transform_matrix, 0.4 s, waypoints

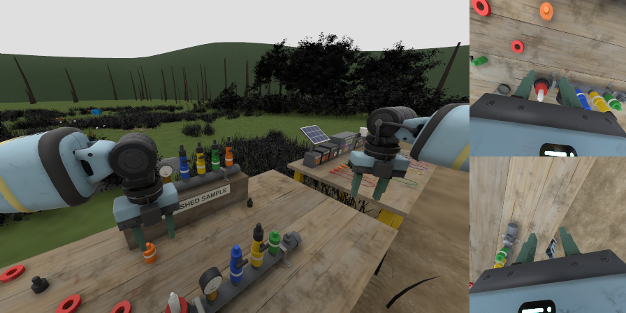R 602 -382 230, 0 -1 -100, -32 -95 1, 45. L 484 179 190, 0 -1 -100, 55 -83 1, 49. Base. Camera 217 0 500, 93 0 -37, 0 -100 0
right matrix: 0.947 -0.321 -0.003 0.602 -0.321 -0.947 -0.011 -0.382 0.001 0.012 -1.000 0.230; gripper: 0.045
left matrix: 0.834 0.552 0.001 0.484 0.552 -0.834 -0.005 0.179 -0.002 0.005 -1.000 0.190; gripper: 0.049
base: 0.000 0.000 0.000

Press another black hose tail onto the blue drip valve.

right matrix: 0.947 -0.321 -0.004 0.602 -0.321 -0.947 -0.012 -0.381 0.000 0.013 -1.000 0.229
left matrix: 0.834 0.552 0.001 0.487 0.552 -0.834 -0.005 0.339 -0.002 0.005 -1.000 0.147
